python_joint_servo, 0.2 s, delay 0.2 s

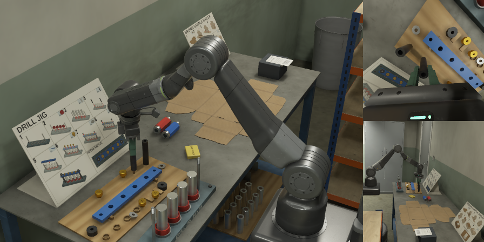R joints -4 53 65 0 62 -36, 674 -20 112, 0 0 -100, -64 77 0, 22. Torso joints 490. Base. Camera -183 1198 1147, 41 -75 -53, -88 -48 0
arm.servo_j([-0.074, 0.927, 1.130, 0.000, 1.083, -0.624])
arm.gripper.move(0.022)
torso.move(0.490)
base.move(0.000, 0.000, 0.000)

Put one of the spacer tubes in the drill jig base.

arm.servo_j([-0.130, 0.830, 1.216, 0.000, 1.095, -0.597])
arm.gripper.move(0.009)
